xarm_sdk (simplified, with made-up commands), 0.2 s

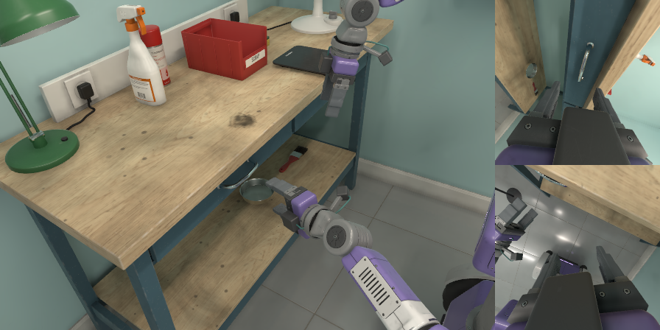R 528 13 218, 17 12 -98, 57 -82 0, 70. L 555 212 64, 92 -34 -20, 21 0 98, 65. Camera 183 774 672, 50 -62 -60, -81 -58 -8
right.set_servo_cartesian([527.7, 13.0, 217.8, 179.9, -12.2, 35.0])
right.set_gripper_position(637)
left.set_servo_cartesian([555.5, 212.0, 63.5, 101.5, 4.4, 70.5])
left.set_gripper_position(590)

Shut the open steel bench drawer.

finish()
